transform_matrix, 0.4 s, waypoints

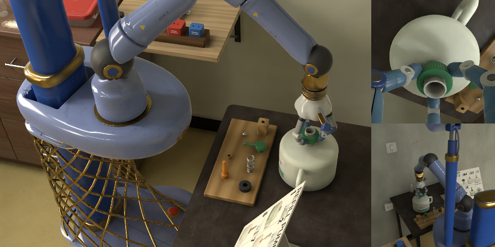R 545 170 145, 1 0 -100, -98 -22 -1, 39, tips 0 -25 146, 24 15 146, -24 15 146. Base. Camera 932 -885 1328, -42 56 -71, 85 53 -9
matrix: 0.217 -0.976 0.008 0.545 -0.976 -0.217 -0.001 0.170 0.002 -0.008 -1.000 0.145; gripper: 0.039; thumb: 0.000 -0.025 0.146; index: 0.024 0.015 0.146; middle: -0.024 0.015 0.146
base: 0.000 0.000 0.000

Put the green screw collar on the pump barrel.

matrix: -0.111 -0.994 0.016 0.546 -0.994 0.111 -0.006 0.171 0.004 -0.017 -1.000 0.144; gripper: 0.024; thumb: 0.000 -0.008 0.139; index: 0.001 0.002 0.134; middle: 0.000 0.002 0.134
